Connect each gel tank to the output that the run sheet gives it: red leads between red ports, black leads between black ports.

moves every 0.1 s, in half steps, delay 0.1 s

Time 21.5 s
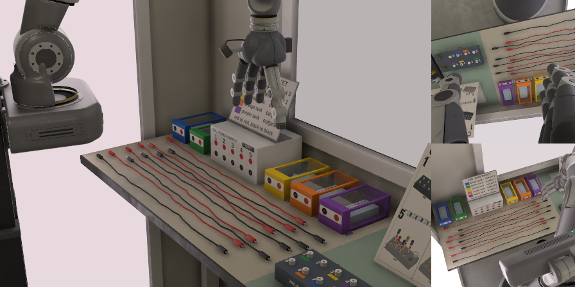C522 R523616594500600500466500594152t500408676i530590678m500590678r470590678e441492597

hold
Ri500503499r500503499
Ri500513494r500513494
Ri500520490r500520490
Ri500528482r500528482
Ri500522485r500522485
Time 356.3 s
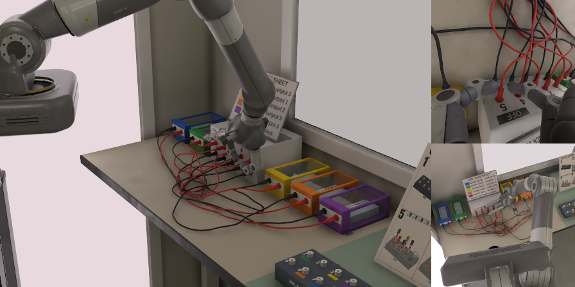C522 R512688682482591538442459570015t500479658i530624658m500518660r470625657e477546622

R485454494485498492500
R467454482481498492500
R444442466480498491500
R425430453478498491500e416396534
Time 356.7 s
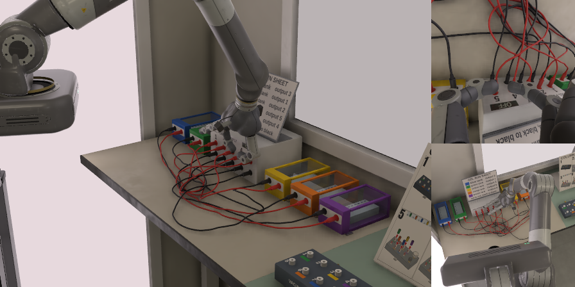C522 R510680681486594530440467573015t500480658i530624658m500518660r470625657e469534628

R410424444478498491500e402394530
R403428440480500491500e394402524
R406436439478500491500e393416520
R411444442477500493500e397432519
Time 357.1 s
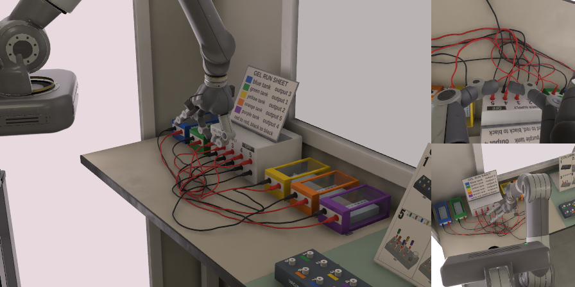C522 R491663668495599514437486576015t500480658i530624658m500518660r470625657e449511633

R430462457482500496500e420454518
R453482472486500497500e449474515
R477494484e477490511
hold
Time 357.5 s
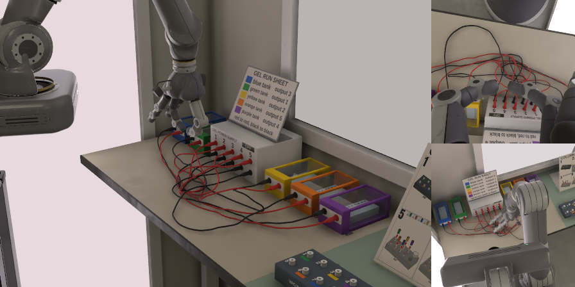C522 R475655658500600502437499577015t500480658i530624658m500518660r470625657e431500635

hold
hold
hold
hold
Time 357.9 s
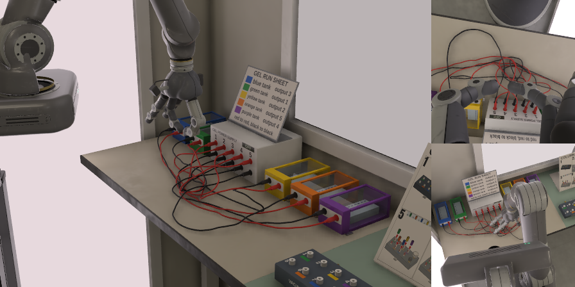C522 R474655657500600500437500577015t500480658i530624658m500518660r470625657e431499636

hold
hold
hold
hold
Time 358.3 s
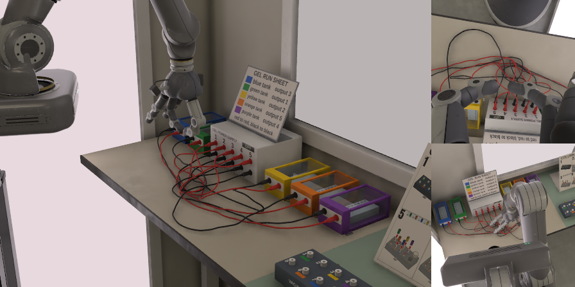C522 R475655657500600500437500577015t500480658i530624658m500518660r470625657e431499636

hold
hold
hold
hold
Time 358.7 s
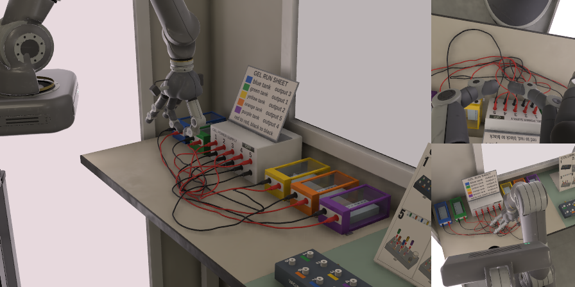C522 R475655657500600500437500577015t500480658i530624658m500518660r470625657e431499636

done
